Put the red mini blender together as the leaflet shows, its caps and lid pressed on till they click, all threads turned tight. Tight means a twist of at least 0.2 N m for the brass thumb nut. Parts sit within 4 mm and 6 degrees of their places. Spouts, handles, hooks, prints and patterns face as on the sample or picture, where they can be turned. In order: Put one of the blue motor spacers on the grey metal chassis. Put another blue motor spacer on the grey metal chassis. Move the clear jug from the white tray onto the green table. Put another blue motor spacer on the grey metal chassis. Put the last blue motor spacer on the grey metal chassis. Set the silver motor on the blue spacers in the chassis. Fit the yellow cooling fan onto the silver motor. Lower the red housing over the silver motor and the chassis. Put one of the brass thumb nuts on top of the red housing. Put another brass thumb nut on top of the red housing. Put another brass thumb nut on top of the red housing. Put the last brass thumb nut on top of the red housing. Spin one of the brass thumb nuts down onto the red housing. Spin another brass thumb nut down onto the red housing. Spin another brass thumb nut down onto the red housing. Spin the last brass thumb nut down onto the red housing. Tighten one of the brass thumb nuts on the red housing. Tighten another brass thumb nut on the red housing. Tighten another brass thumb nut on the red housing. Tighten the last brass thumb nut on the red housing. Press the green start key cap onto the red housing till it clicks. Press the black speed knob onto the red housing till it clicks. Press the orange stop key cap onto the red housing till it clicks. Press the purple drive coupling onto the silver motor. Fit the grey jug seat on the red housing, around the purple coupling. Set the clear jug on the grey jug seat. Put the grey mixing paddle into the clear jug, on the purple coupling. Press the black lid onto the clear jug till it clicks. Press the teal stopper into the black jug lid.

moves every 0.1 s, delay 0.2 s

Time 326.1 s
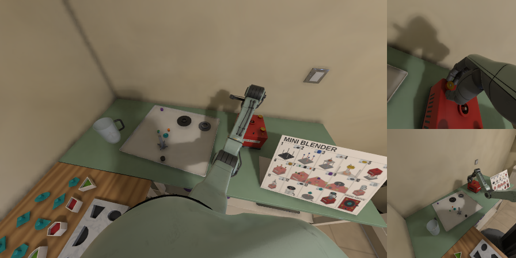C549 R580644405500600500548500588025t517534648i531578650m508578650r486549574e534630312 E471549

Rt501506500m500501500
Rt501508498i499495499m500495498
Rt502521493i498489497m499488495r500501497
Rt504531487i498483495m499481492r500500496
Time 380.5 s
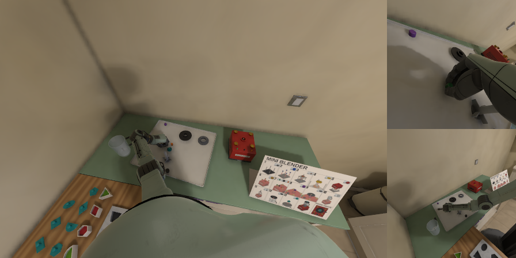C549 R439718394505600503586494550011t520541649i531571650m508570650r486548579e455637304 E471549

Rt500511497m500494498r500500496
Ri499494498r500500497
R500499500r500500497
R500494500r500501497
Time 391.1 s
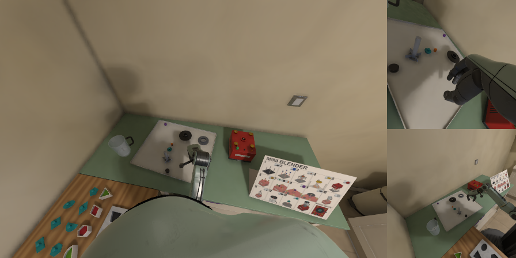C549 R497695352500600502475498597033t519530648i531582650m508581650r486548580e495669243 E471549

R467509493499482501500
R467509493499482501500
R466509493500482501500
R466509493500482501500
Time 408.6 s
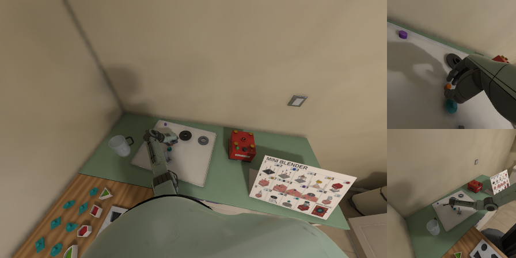C549 R456717398504600504576494564022t520535648i531577650m508577650r486548580e469650295 E471549

hold
R500500500
hold
Ri500498500m500498500
Rt499504501i500495500m500495500
Ri500495500m500494500
Rt500504500i500495500m500494500
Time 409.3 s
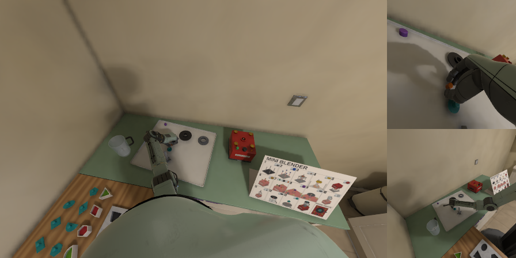C549 R456719398504600504576494564022t520535648i531576650m508576650r486548580e469649296 E471549

Rt500506500i500495500m500494500
Rt500506500i500495500m500494500
Rt500502499i500498499m500499499
Rt500506498i499498499m500498498r500500499
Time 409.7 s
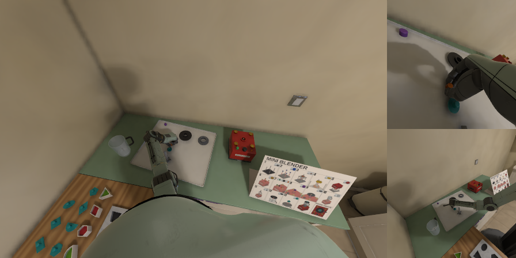C549 R456718398504600504576494564011t519540649i531570650m508569651r486548580e469649296 E471549

Rt501510496i499496498m500496497r500500497
Rt501513496i499494498m500494497r500500496
hold
Rr500500497
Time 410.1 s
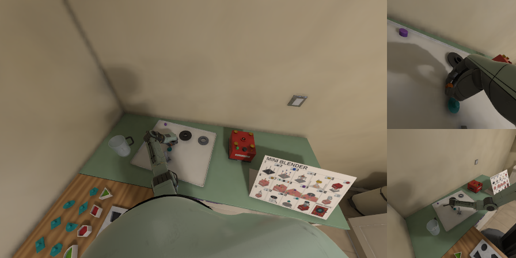C549 R456719398504600504576495564009t519541649i531569650m508569650r486548578e469649296 E471549

R500499500r500500497
R500494500r500500497
R500489500r500501497
R500484500r500501497
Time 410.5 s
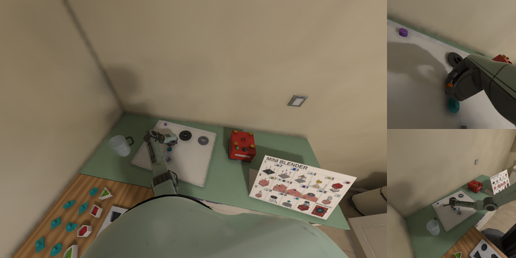C549 R456718398504600504576494564008t520541648i531569650m508568650r486548574e469649296 E471549

R500482500
R500487500r500501497
hold
hold
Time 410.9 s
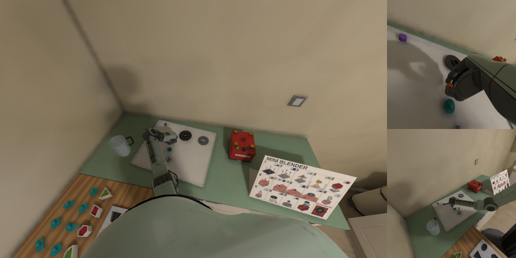C549 R456712398504600504576494564008t520541648i531569650m508568650r486549570e470650295 E471549

Rr500502499
R502499500
R513496498500503500500
R526493494500507500500
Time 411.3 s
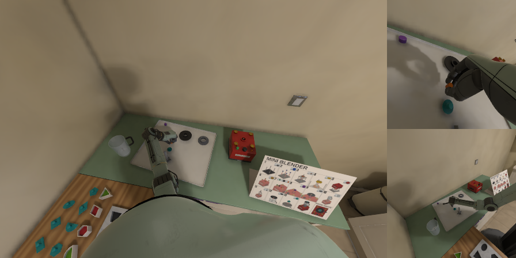C549 R456711398504600504576494564008t520541648i531569650m508568650r486551568e470650295 E471549

R539489491500511500500
R548486489499514500500
R551485489499515500500
R552486489500515500500
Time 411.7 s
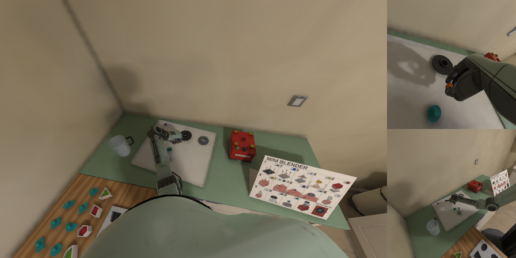C549 R469707395504600503584495554008t520541648i531569650m508568650r486552568e474652293 E471549

R552485489500515499500
R552485488499515499500
R552485488499515499500
R552485488499515499500
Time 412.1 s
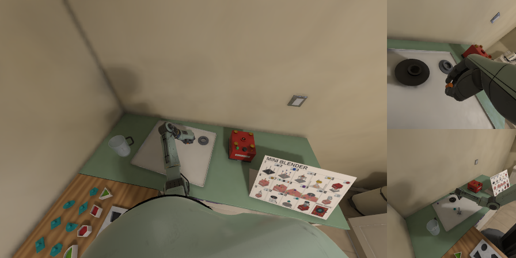C549 R492700390505600502594495534008t520541648i531569650m508568650r486552568e482655291 E471549

R552485489500515500500
R552485489500515500500
R552484489499515499500
R552484489499515499500
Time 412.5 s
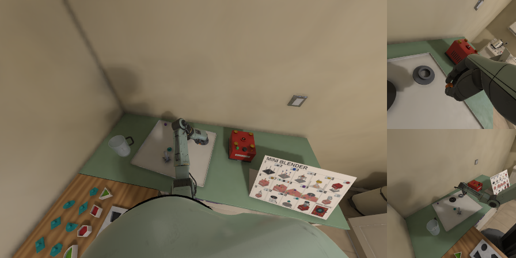C549 R515694385504600501599496512008t520541648i531569650m508568650r486552568e489655292 E471549

R552485489500515499500
R552485488500515499500
R552484489499514499500
R551485489499514499500
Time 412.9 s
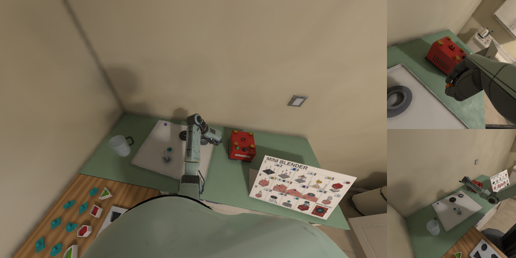C549 R538687379505600500599495489008t520541648i531569650m508568650r486552568e497653295 E471549

R551485489500515499500
R551485488500515500500
R552485488500515500500
R552485488499514499500
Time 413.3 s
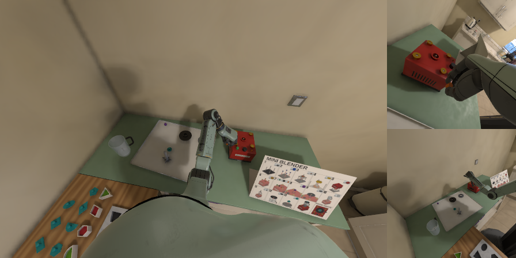C549 R561680375505600498594495467008t520541648i531569650m508568650r486552568e507649300 E471549

R552484489499514499500
R550486489500514499500
R547495489500514499500
R541506491500512500500
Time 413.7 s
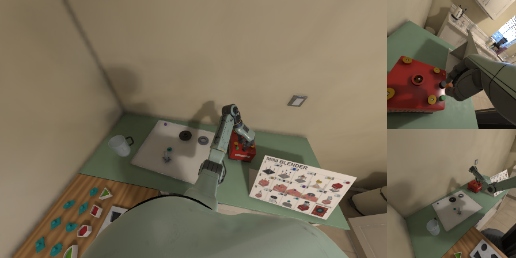C549 R584674369504600497585495447008t520541648i531569650m508568650r486552568e520641306 E471549

R526517494500507500500
R510522497500503499500
R501516500
hold
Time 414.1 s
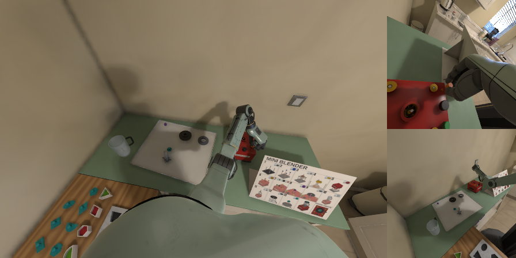C549 R599679366503600496576495435008t520541648i531569650m508568650r486552568e530634310 E471549

hold
hold
R500506499
R500511498
